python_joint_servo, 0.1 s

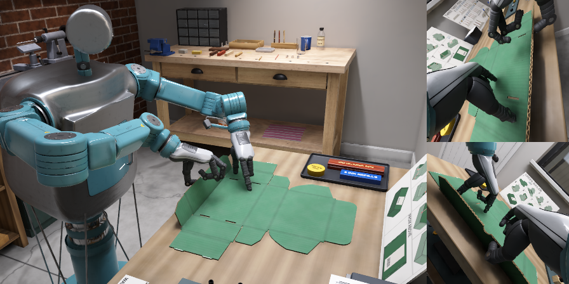R joints 108 29 -101 126 37 -75 90, 508 -25 47, 23 8 -97, 92 31 24, 28, tips 17 17 107, 16 76 108, 6 44 74. L joints 73 34 -55 103 62 -74 11, 561 94 15, 0 0 -100, -69 73 0, 63, tips 15 6 124, 14 -100 125, 6 -43 74. Torso joints 200. Base. Camera 922 -822 563, -40 82 -40, 90 43 -4
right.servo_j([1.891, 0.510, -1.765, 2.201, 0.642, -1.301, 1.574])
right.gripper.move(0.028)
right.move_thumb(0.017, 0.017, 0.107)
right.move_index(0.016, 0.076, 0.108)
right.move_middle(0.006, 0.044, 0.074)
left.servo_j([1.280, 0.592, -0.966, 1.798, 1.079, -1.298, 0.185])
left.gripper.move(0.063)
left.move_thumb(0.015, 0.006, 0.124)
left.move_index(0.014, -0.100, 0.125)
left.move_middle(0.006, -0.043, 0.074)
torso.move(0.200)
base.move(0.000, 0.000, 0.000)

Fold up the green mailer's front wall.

right.servo_j([1.896, 0.514, -1.759, 2.179, 0.655, -1.286, 1.553])
right.gripper.move(0.027)
right.move_thumb(0.016, 0.018, 0.106)
right.move_middle(0.006, 0.043, 0.074)
left.servo_j([1.249, 0.602, -0.973, 1.799, 1.062, -1.264, 0.177])
left.gripper.move(0.048)
left.move_thumb(0.017, 0.000, 0.125)
left.move_index(0.015, -0.099, 0.125)
